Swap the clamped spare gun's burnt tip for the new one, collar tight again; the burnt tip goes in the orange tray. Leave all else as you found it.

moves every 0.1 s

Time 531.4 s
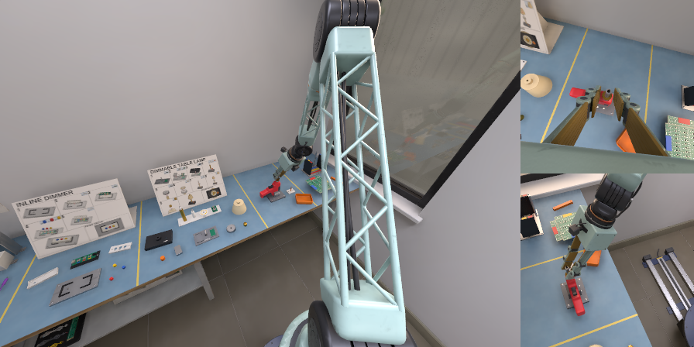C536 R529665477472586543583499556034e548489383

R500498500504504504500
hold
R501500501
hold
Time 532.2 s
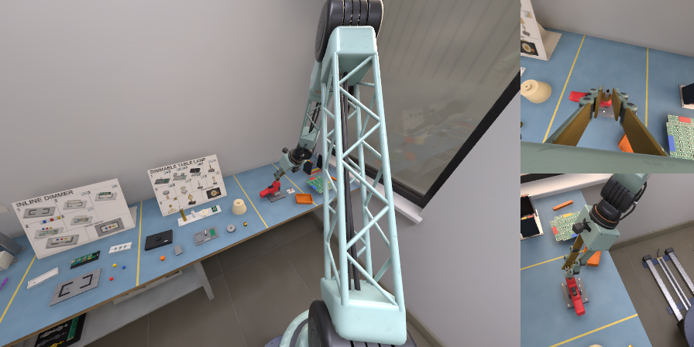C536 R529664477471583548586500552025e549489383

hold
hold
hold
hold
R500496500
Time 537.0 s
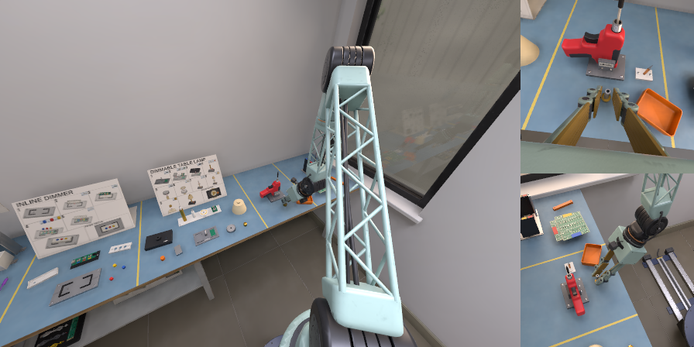C536 R542698453474583550589500546029e562510398

R500485500
R500475499
R499469500
R497461505500498500500
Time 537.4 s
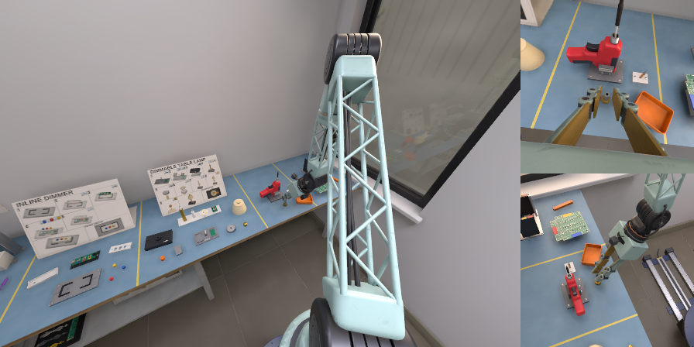C536 R542689452474583550589500546028e561502392

R496454509
R495451512501497501500
R494451513501497501500
R493458516501497501500
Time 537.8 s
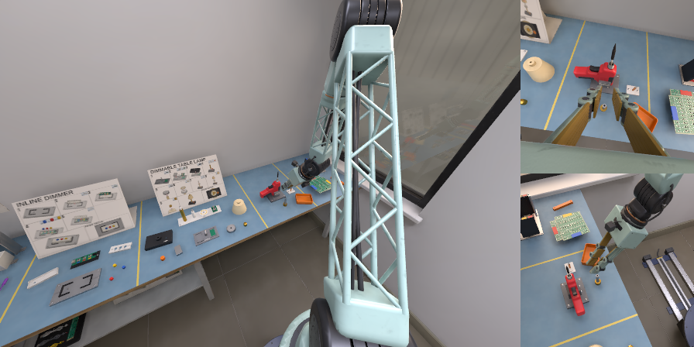C536 R540669457472582550587500549028e558487380

R490466520
R488479524501498501500
R487491525
R488499524501499501500
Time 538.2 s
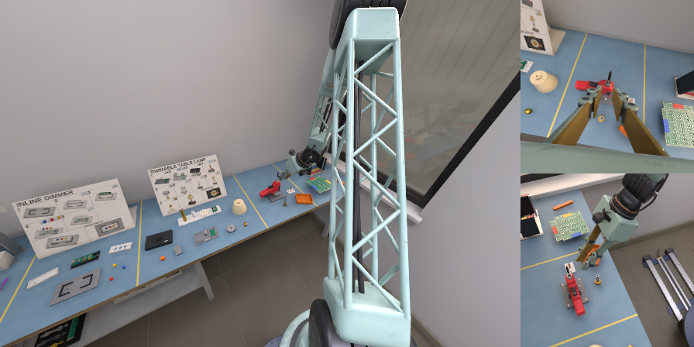C536 R535659466471582549586500551028e554482376

R489502521
R490504518
R490506517
R491505515
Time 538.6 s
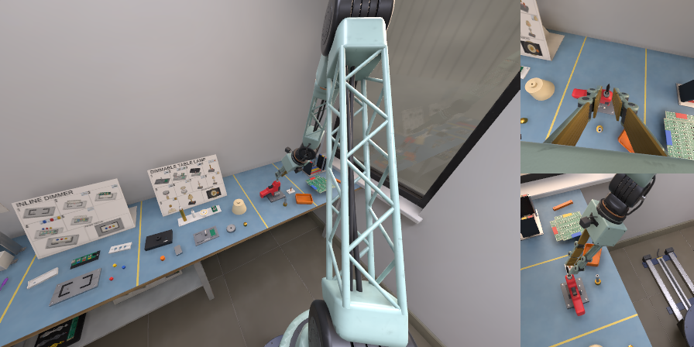C536 R531661474470582549585500552028e551486380

R494503511
R497501506
hold
hold
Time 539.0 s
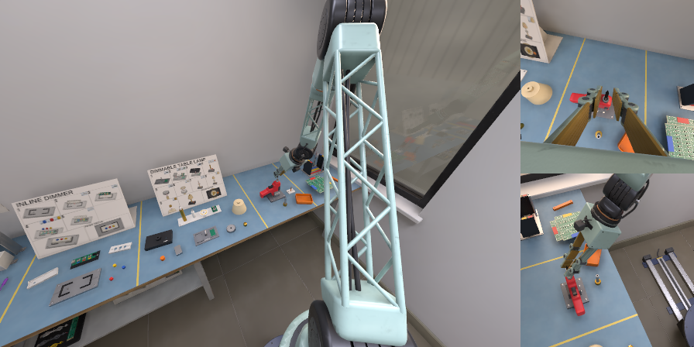C536 R529662477470581550586500552028e550488382

R500499500501500500472
R500500500
hold
hold
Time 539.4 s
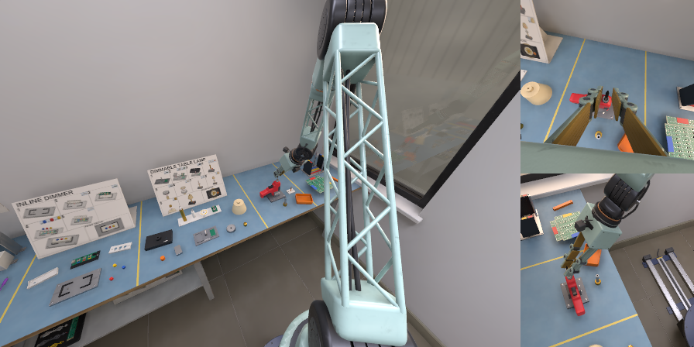C536 R529662477470581550586500552025e550488382

hold
hold
hold
hold
R500493500
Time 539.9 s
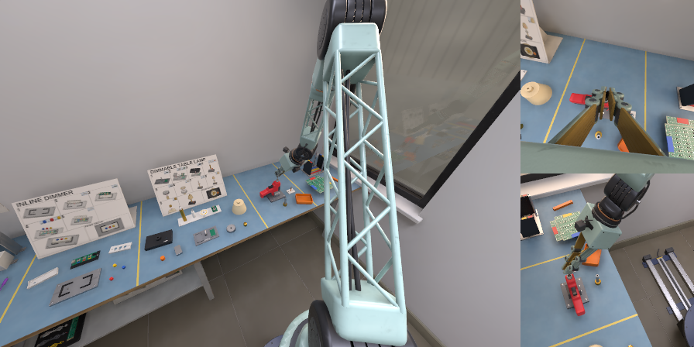C536 R529662477470581550586500552007e550488382

R500485500
R500480499
R501481500
R506481498498500500500
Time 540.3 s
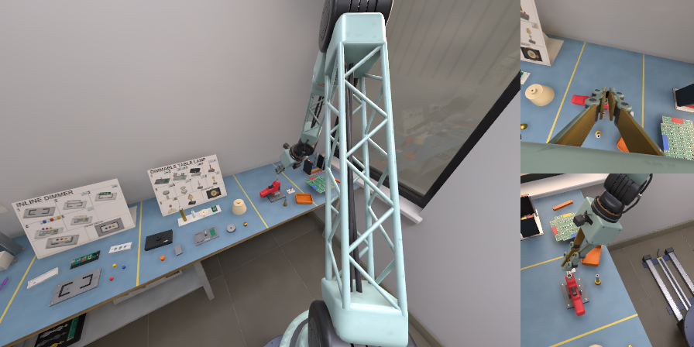C536 R529656477470581550586500552007e550483377

R515482495496501499500
R529491492493503497500
R542500489492504496500
R548506488492504496500
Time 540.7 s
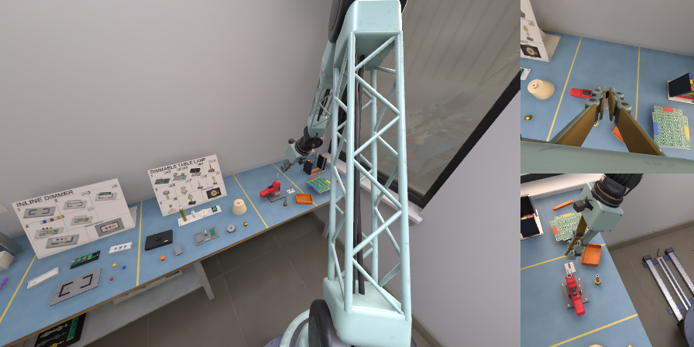C536 R540651474474586545587501549007e554479372

R549507487492504496500
R548510486491505496500
R548516486491505495500
R544525488491505495500
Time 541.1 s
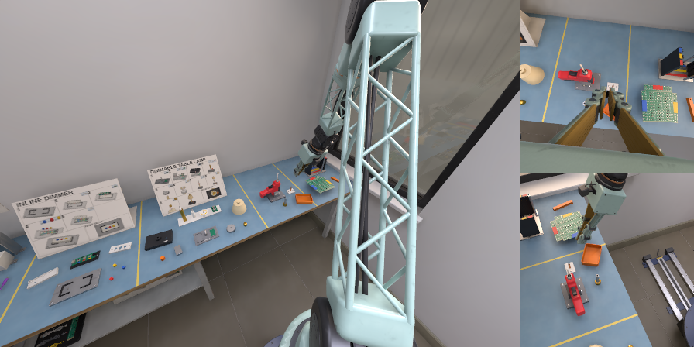C536 R557653469479590538590502544007e563480372

R538534489491504495500
R530542492491505494500
R521547493491505494500
R511549496492505494500
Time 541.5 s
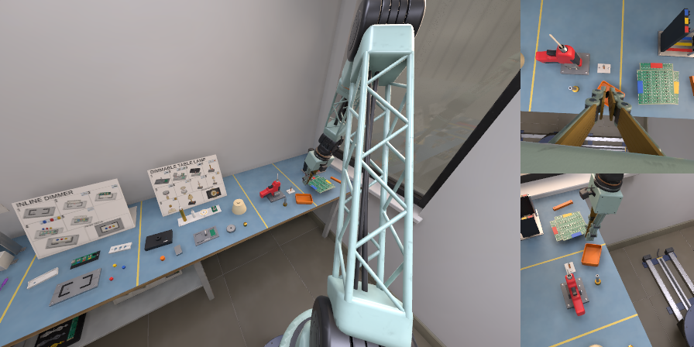C536 R572667465485595527592503538007e569490381

R505547498493504494500
R501541499494503495500
R499535499495503496500
R499526499496502497500
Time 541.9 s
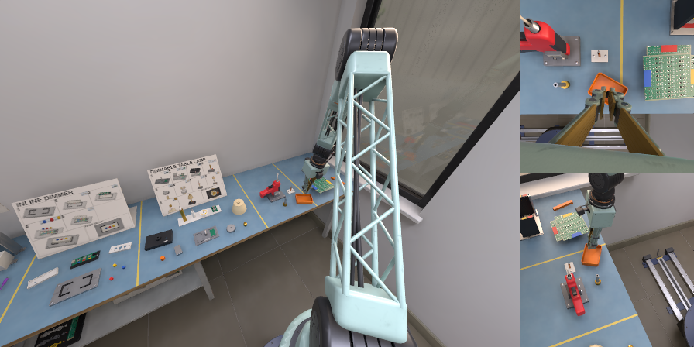C536 R574687465493598517594501533007e568502391

R499518500498501498500
R499509499499501499500
hold
hold
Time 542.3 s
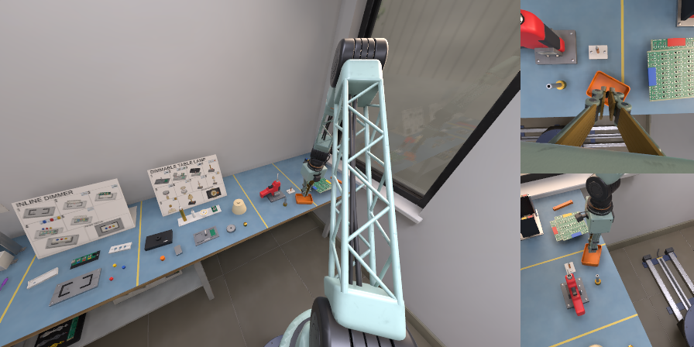C536 R574692465495599515595500531007e567506394

R500500500
R500502500
R500509500498500499500
R500517500497500499500
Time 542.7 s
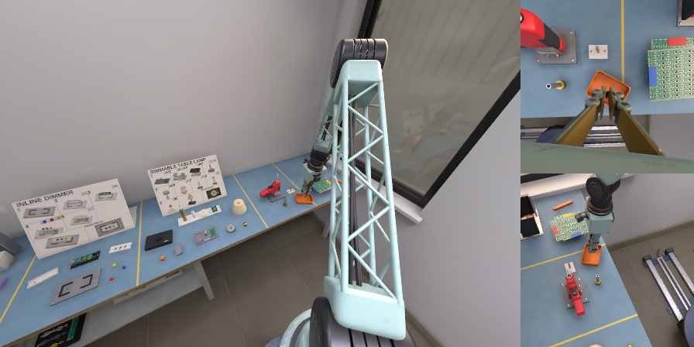C536 R574693465495599514595500532007e567507395

R500520500496500499500
R501517499498500499500
R500513499499500499500
R500511500500500499513
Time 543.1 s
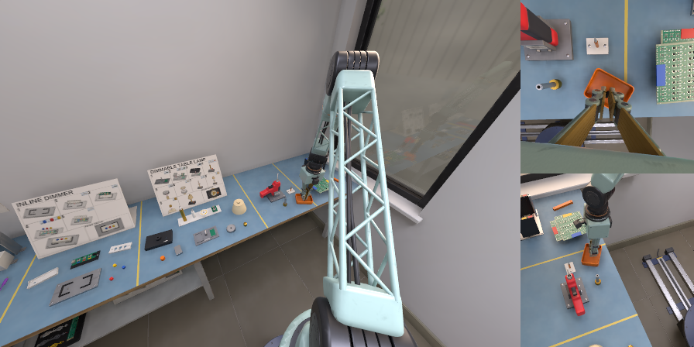C536 R574701464496599510595501532007e566513399

R500505500
hold
hold
hold
